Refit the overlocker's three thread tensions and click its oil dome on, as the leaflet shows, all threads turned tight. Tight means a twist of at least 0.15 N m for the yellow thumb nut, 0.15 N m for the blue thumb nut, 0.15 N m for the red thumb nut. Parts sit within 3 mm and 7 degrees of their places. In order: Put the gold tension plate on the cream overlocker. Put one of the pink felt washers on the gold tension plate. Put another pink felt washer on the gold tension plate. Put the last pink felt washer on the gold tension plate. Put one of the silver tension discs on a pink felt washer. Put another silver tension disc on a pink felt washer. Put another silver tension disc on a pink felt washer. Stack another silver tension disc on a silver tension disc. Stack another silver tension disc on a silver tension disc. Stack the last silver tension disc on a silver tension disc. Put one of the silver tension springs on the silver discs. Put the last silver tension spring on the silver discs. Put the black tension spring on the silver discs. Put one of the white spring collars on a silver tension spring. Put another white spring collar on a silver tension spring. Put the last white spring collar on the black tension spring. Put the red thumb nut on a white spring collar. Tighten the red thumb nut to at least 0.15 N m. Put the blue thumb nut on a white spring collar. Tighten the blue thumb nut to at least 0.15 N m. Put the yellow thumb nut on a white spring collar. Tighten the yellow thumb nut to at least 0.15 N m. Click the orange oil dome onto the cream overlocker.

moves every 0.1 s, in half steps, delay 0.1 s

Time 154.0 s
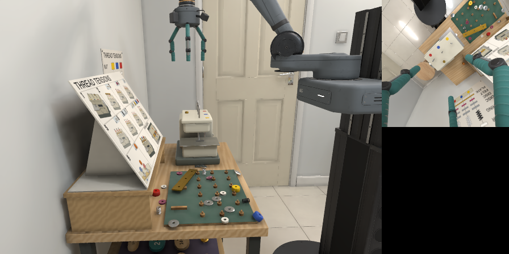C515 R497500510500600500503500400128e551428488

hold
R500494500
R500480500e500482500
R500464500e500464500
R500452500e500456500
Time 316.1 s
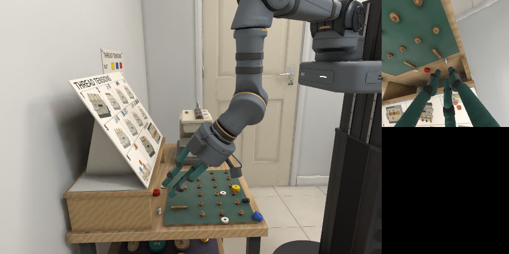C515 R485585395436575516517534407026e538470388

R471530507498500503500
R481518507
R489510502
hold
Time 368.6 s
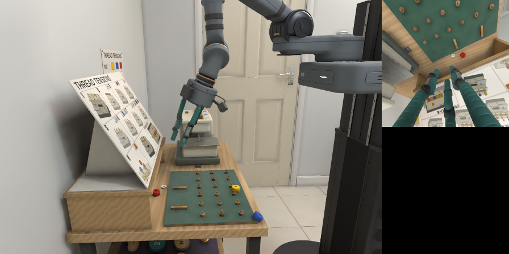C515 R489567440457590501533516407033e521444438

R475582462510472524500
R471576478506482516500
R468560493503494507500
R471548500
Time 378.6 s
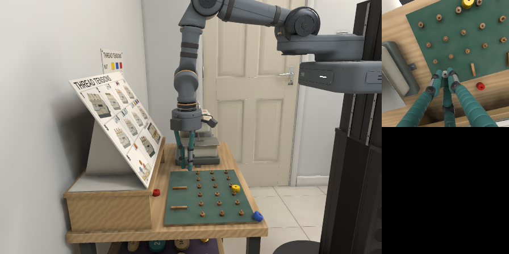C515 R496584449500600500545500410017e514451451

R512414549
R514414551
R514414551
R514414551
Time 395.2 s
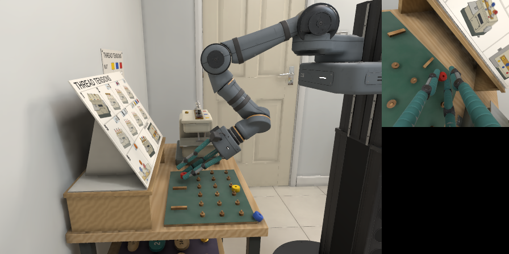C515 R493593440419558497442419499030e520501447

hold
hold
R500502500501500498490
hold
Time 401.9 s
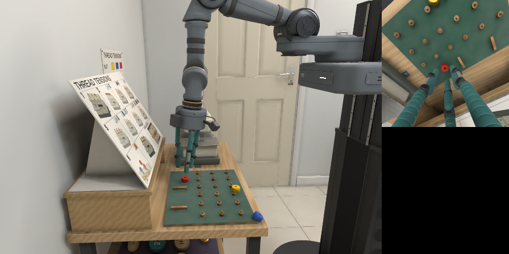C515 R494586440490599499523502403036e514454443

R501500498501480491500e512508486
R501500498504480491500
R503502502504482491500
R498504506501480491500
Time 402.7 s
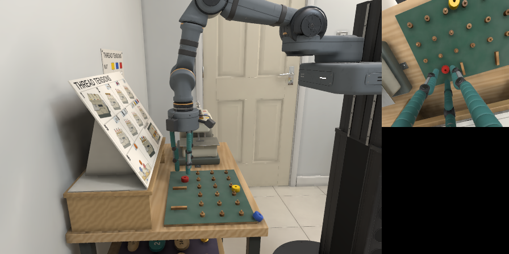C515 R493587440500600500544500410036e514458442

R499502502500500500500
hold
R500500500
hold
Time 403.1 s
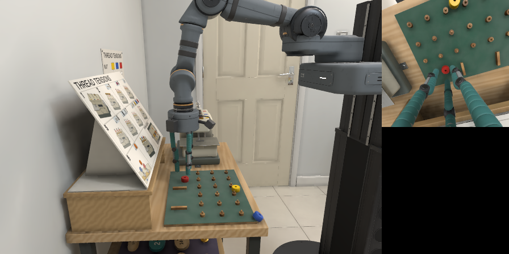C515 R493588440500600500544500410036e514458442

hold
R500502500
R498514499
R498528499
R498532499
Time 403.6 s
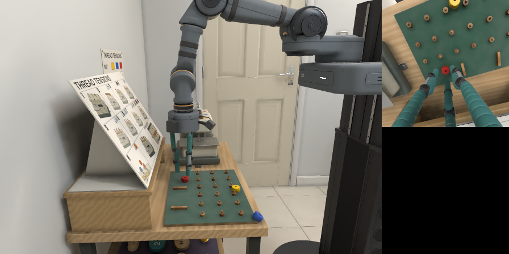C515 R493590440500600500544500410036e513461442

R500530500
R500524500
R500516500500500500500
hold
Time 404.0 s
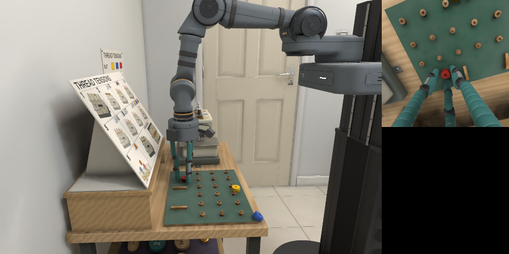C515 R493596440500600500544500410036e512466442

R500502500
R500500500500500500481
hold
hold
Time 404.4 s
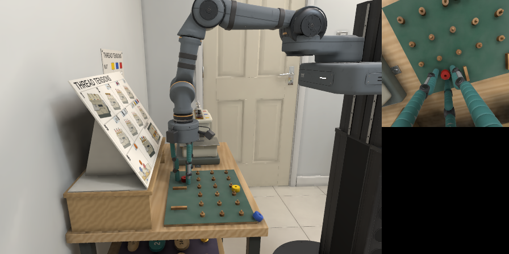C515 R493596440500600500544500410035e512466442

hold
hold
hold
hold
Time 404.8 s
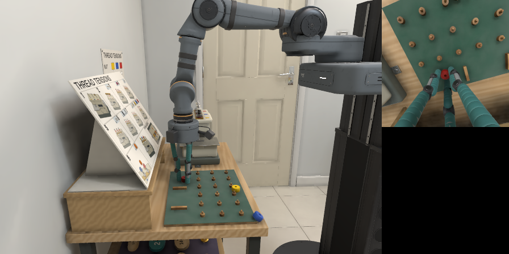C515 R493596440500600500544500410025e512466442

R500500500500500500490
hold
hold
hold
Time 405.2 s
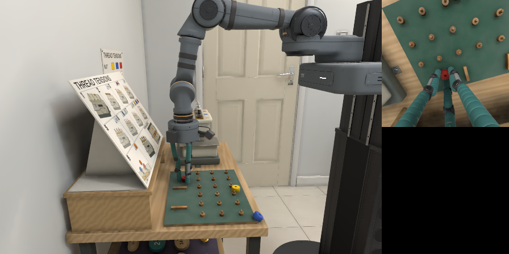C515 R493596440500600500544500410024e512466442

hold
R500486500
R502468501
R503446507
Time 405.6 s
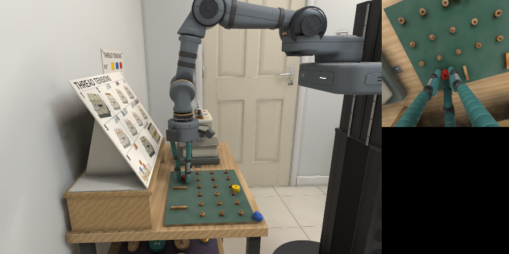C515 R493593440500600500544500410024e513463442

R503432517500498500500
R505432528501486498500
R506440538499472497500
R508432549499462497500
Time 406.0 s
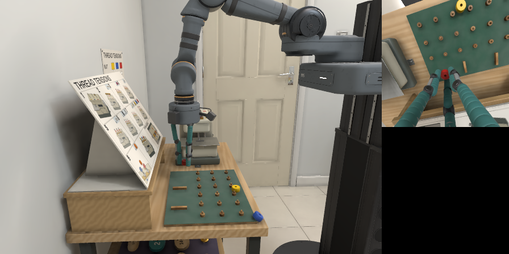C515 R494579445500600500553500415024e516450446

R510418560500460500500
R512410564500460500500
R511410566501460498500
R510412564502460497500
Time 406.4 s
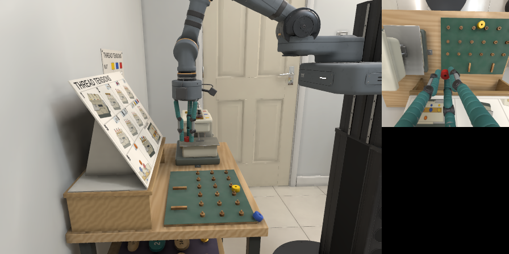C515 R496560458499600500576500435024e525434457

R508414566501458498500
R513420574501456498500
R514430582501456498500
R514446594499458497500
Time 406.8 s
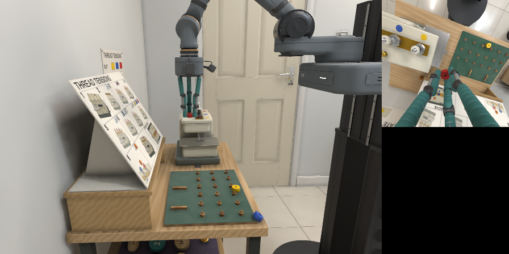C515 R499543474499600500593501463024e536422468

R513464603499458497500
R515480609500458500500
R517490611502460501500
R517492611502462501500
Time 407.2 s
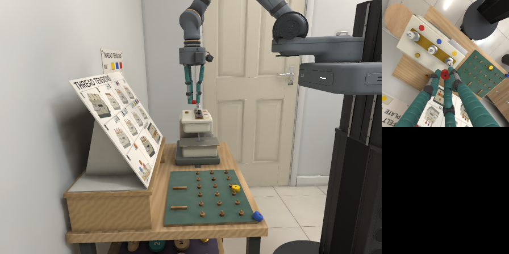C515 R502537497500600500600500493024e541420483

R515494609501460498500
R514494604501462498500
R514496594502466501500
R511498566502476501500
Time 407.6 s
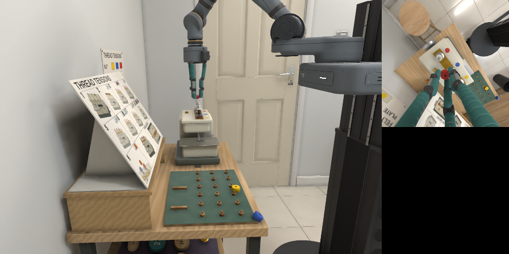C515 R505536519500600499598500520024e544422498

R507502536502484501500
R502506516
R498508506
R499508504
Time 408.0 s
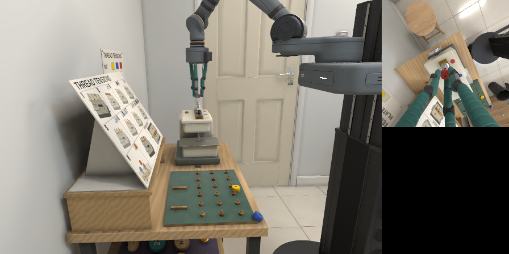C515 R506537524500600500596500527024e545423502

hold
hold
hold
hold
R500506500e489496505
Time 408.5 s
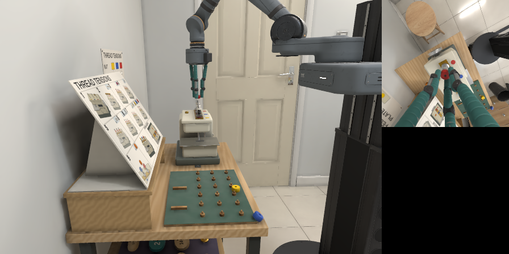C515 R506537524500600500596500527024e545424502

R502512501500504500500
R500514500500516500500
R500512500500526500500
R500510500500526500500
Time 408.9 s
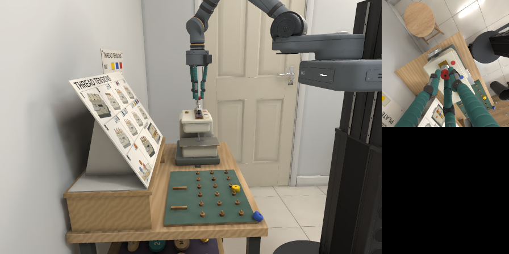C515 R506540525500600500598500519024e542424503

R500512500500522500500
R500510500
R502504501500504500500
hold
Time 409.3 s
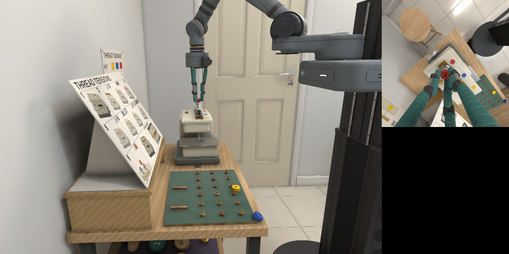C515 R506542524500600500600500507024e542425503

hold
R502502501500544500500
R502502501500590500500
R502502501500608500500
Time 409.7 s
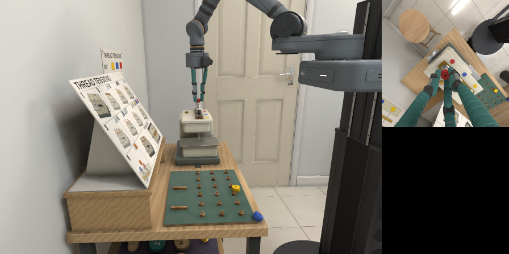C515 R506542524500600500599500485024e541425502

R502502501500610500500
R502502501500610500500
R502502501500608500500
R502502501500610500500
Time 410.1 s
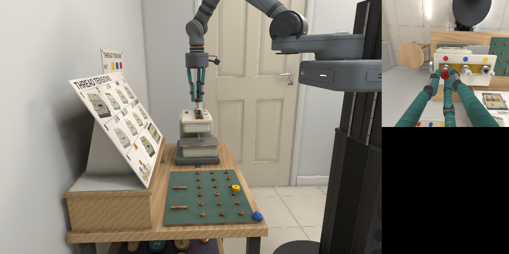C515 R506542524500600500557500418024e541426500

R502502501499610502500
R502502501499610502500
R502502501500610500500
R503502502500608500500
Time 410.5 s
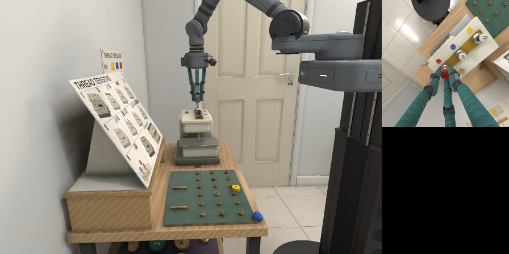C515 R506542524500600500479500402024e540427498

R503502502499608502500
R503502502499610502500
R502502501500610500500
R502502501500610500500
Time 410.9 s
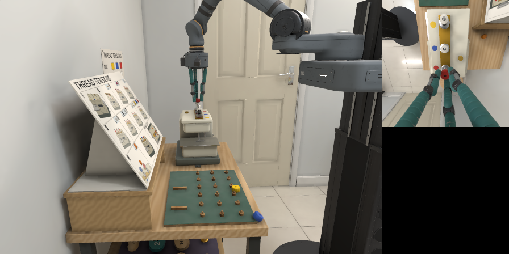C515 R506542524500600500415500448024e540428497

R502502501502610501500
R502502501500610500500
R502502501500608500500
R502502501502608501500
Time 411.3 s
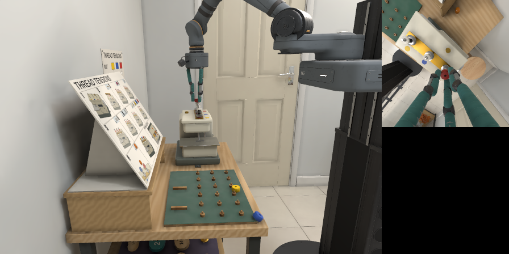C515 R506542524501600500404501526024e540429495

R502502501502610501500
R502502501500610500500
R502502501500608500500
R502502501502608501500
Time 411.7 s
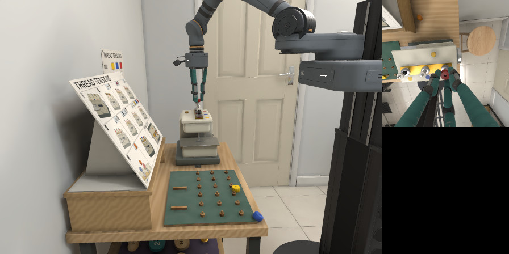C515 R506542524500600500453501588024e540431494

R502502501500610500500
R502500501500608500500
R502500501502600501500
R502500501500564500500
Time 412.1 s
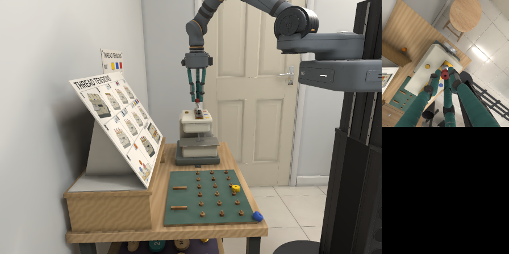C515 R506542524500600500531500595024e541432492

hold
hold
R502500501500500500500
hold
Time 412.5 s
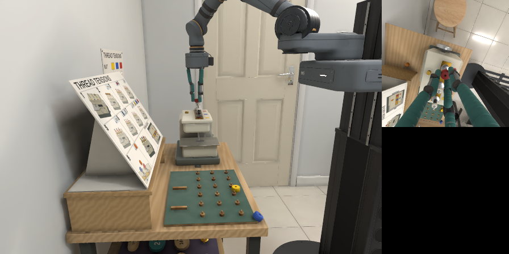C515 R506542524500600500548500587024e541433492

hold
R502500501500454500510
R502500501500410500508
R502500501500394500500
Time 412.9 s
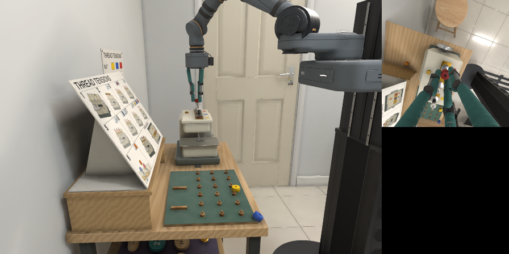C515 R506542525500600500529500596026e541432492

R499502497500392500500
R498500499500394500500
R500500500500394500500
R501500503500394500500
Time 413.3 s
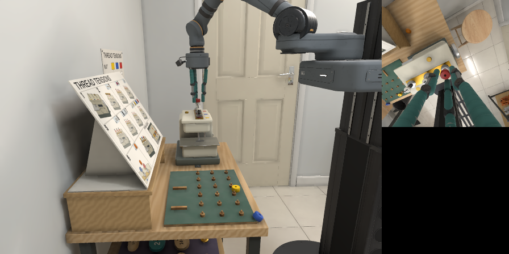C515 R506542524500600500451500587032e540430494

R499500502500394500500
R498500499500394500500
R499500497500396500500
R500500500500396500500
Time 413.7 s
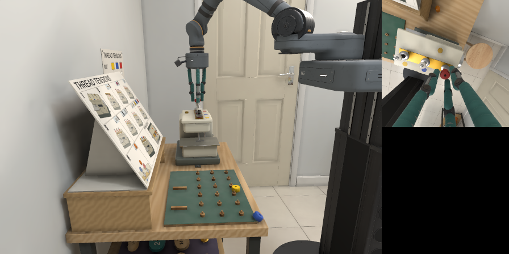C515 R506542525500600500403500526032e540429495

R502500501500394500500
R502500501498394499500
R500500500498394499500
R500500500500394500500
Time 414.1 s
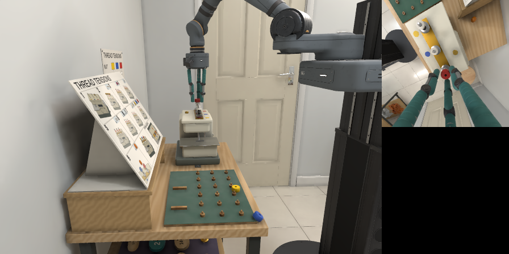C515 R506542525500600500414500450032e540427498

R500500500500394500500
R500500500500394500500
R500500500500394500500
R500500500500394500500
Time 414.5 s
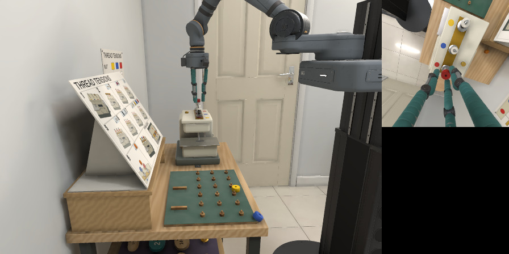C515 R506542525500600500476500403032e541426499

R500500500500396500500
R500500500500396500500
R500500500501396498500
R500500500501394498500
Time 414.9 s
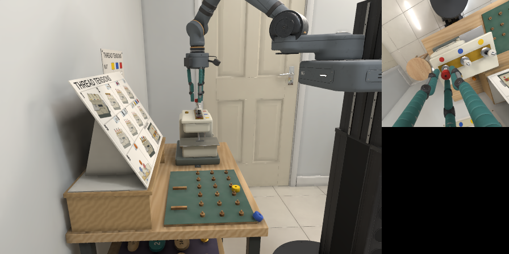C515 R506542525500600500551500414032e541425501

R500500500498394499500
R500500500498394499500
R499500502500394500500
R500500500500394500500
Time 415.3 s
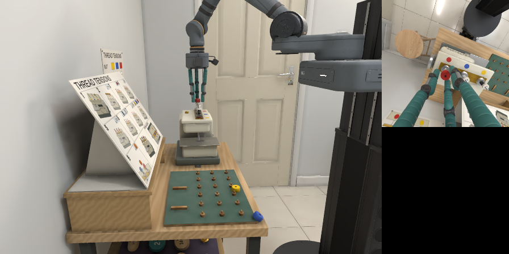C515 R506542525500600500597500476032e541425503

R500500500500410500485
R500500500500484500500
R500500500500564500500
R499500502500606500500
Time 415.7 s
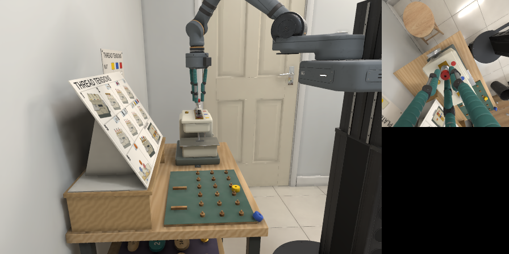C515 R506542524500600500599500511026e542425504

R499500502500612500500
R501500503500612500500
R501500503500612500500
R501500503500612500500
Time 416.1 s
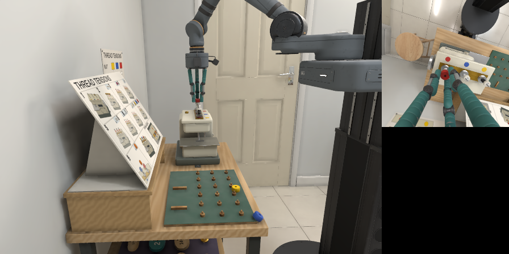C515 R506542524501600500575499434025e541426502

R501500503502612501500
R501500503502612501500
R501500503500612500500
R502500504500612500490e500506486
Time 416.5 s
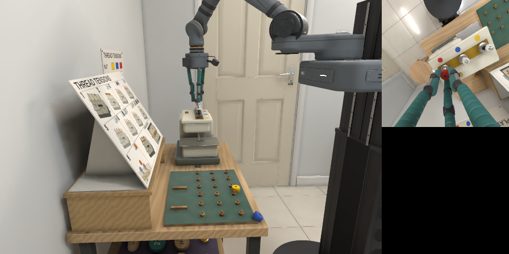C515 R506542524500600500502500400024e540426500

R503498502500610500500
R503498502502612501500
R503498502502612501500
R503498502500612500500
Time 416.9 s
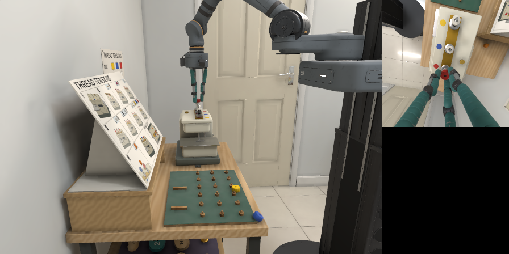C515 R506542524500600500427500432024e540428497

R503498502500612500500
R503498502500612500500
R503498502500612500500
R503498502500610500500
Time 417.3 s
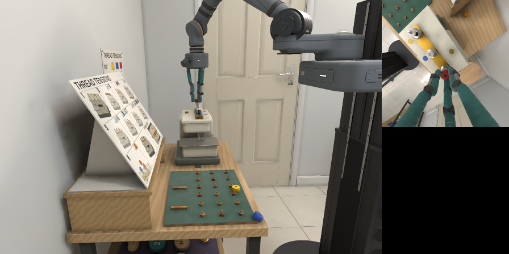C515 R506542524500600500400500508024e540429496

R502498501500610500500
R502498501500610500500
R502498501500612500500
R502498501500612500500
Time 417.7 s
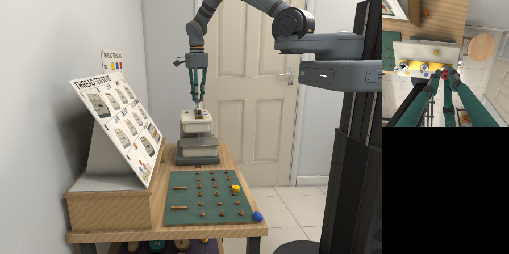C515 R506542524500600500438500579024e540431494

R502498501500612500500
R502498501500610500500
R502498501500612500500
R502498501500610500500
